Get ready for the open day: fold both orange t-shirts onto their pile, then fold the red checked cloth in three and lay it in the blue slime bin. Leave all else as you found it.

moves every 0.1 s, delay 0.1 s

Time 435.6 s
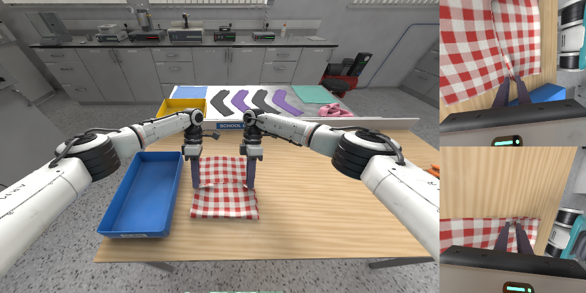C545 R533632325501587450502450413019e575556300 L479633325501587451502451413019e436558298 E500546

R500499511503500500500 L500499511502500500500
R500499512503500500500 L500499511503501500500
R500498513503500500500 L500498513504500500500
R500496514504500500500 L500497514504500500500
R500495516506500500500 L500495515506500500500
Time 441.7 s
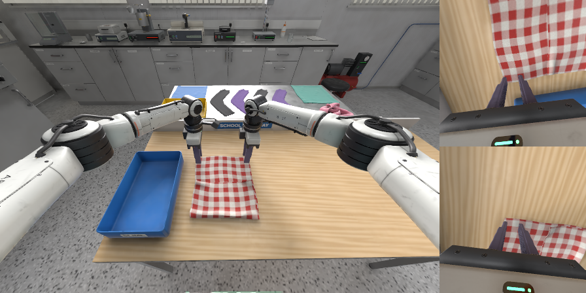C545 R532632359500600498502498400032e576550301 L478632358500600498502498400032e435551299 E500546

R500508503501500500500 L500508502
R500508501501500500500 L500506501501500500500
R500506500 L500506500
R500504500 L500504500
L500502500
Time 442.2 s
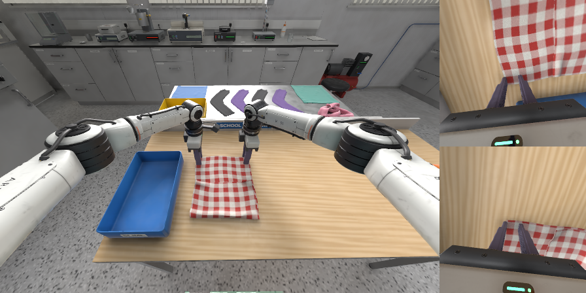C545 R532636361500600500502500400032e575552301 L478636359500600500502500400032e435553299 E500546

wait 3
R500502500
R500503500 L500501500
R500504500 L500502500
R500505500
L500502500
L500503500
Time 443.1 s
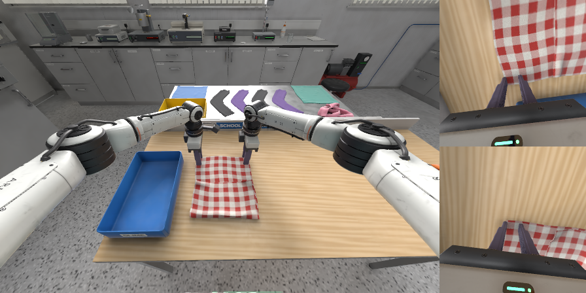C545 R532636361500600500502500400032e575552301 L478636359500600500502500400032e435553299 E500546

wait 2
R500505500500500500493 L500503500500500500493
L500502500
hold
R500504500 L500503501500500500493
R500504500500500500493
L500502500500500500493
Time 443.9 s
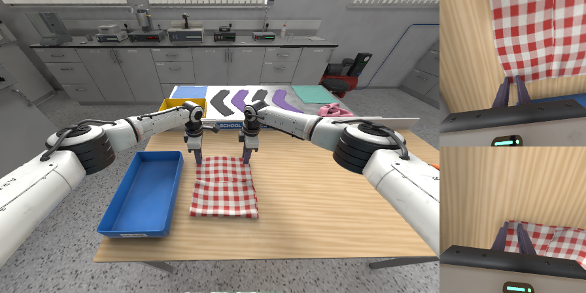C545 R532636361500600500502500400025e574552301 L478636359500600500502500400018e435553299 E500546

R500505500500500500493
L500503501500500500496
R501504500500500500495
L500503500500500500497
R501505500500500500497
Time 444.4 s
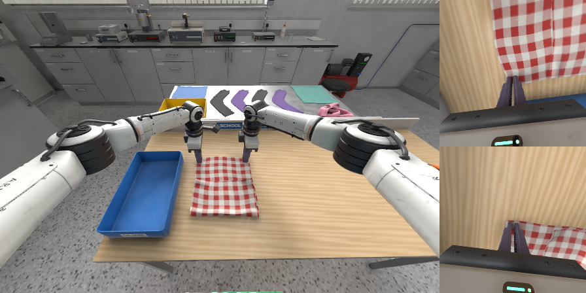C545 R532636361500600500502500400007e575552301 L478636359500600501502501400006e435553299 E500546

hold
hold
R501504500
hold
hold
hold
R501505500
hold
hold
R501504500
hold
hold
hold
R501505500
hold
hold
R501504500
hold
hold
hold
R501505500
hold
hold
R501504500
hold
hold
hold
R501505500
hold
hold
R501504500
hold
hold
R501505500
hold
hold
R501504500
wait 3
R501505500
hold
hold
R500501499499500500540 L499499500499500500540
R500497499499500500540 L499496500499499500540
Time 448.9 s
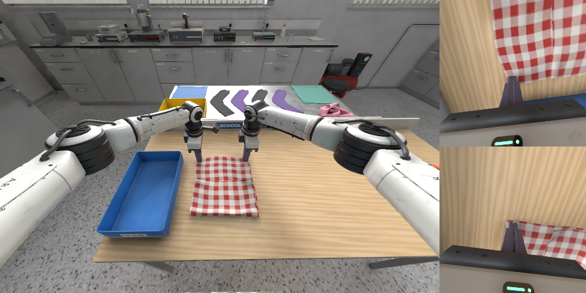C545 R532636361500600501502501400000e575552301 L478636359500600501502501400000e435553299 E500546

R500496498500500500540 L500495499499499500540
R500496496500500500540 L501495496499500500540
R500498494500500500540 L500498494500500500537
R501499493500500500536 L499500493
R501500495
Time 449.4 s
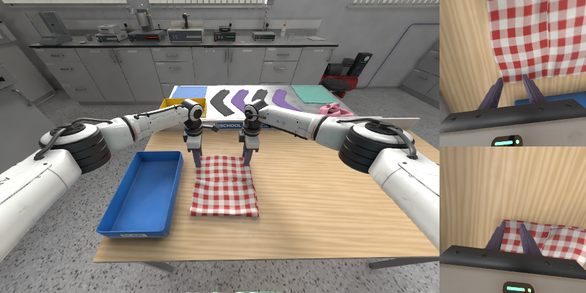C545 R532635358500600500502500400050e577551301 L478634357500600500503500400056e433552299 E500546

hold
hold
hold
R499500500
R499501500 L501501499
R500502500 L501503500
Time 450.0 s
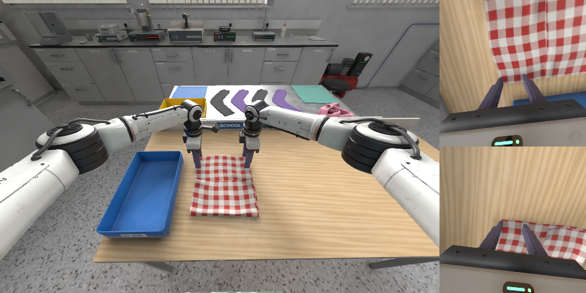C545 R532635357500600500502500400056e578551300 L478634356500600499503499400056e432552299 E500546

R500503500 L501504500
R500503500 L500504500
R500503500 L500503500501501500500
hold
L500501500500500500500
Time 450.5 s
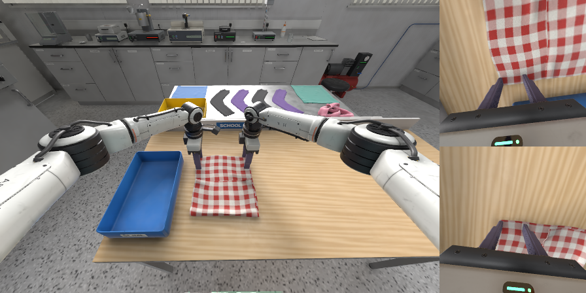C545 R532636357500600500502500400056e578552300 L478636356500600500502500400056e432553298 E500546

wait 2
R500501500
R500503500 L500502500
R500504500 L500503500
R500506500 L500504500
hold
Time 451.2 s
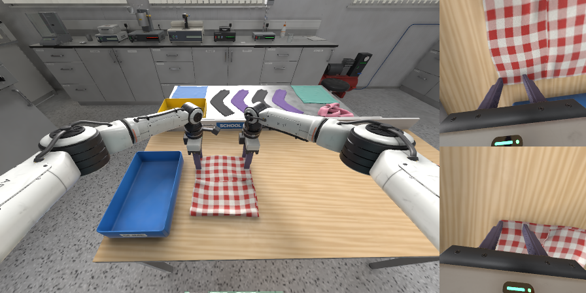C545 R532636358500600500502500400056e578552301 L478636356500600500502500400056e432553299 E500546

hold
R500506500500500500493 L500504500500500500493
hold
hold
R500505500500500500493 L500505500500500500493
R500505500500500500493
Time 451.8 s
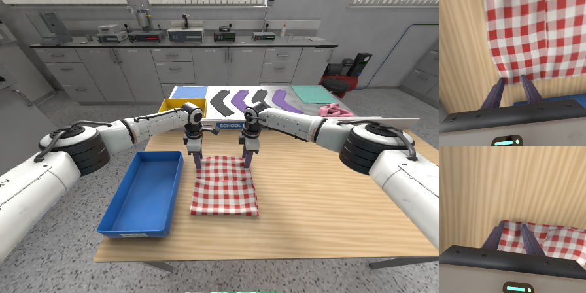C545 R532636358500600500502500400049e578552301 L478636356500600500502500400049e432554299 E500546

R500505500500500500493 L500504500500500500493
R500506500499500500493
R500505500499500500493 L499505500500500500496
hold
R500505499500500500497
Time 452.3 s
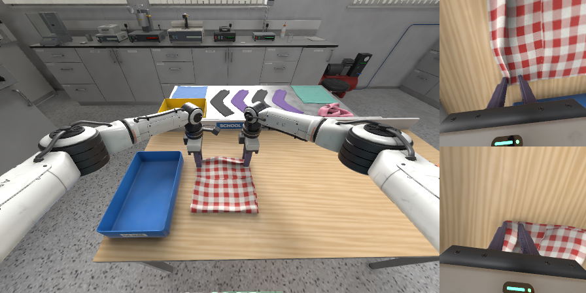C545 R532636358500600500502500400033e577552301 L478636356500600500502500400032e432554299 E500546

hold
R500506499
hold
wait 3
R500505499500500500493 L499504501499500500493
hold
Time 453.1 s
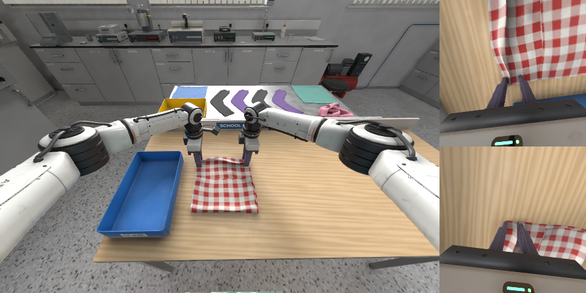C545 R532636358500600500502500400030e577552301 L478636356500600500502500400032e432554299 E500546

hold
L500504499500500501493
R501505499499500500493
L500504500500500500493
R501505500500500500493
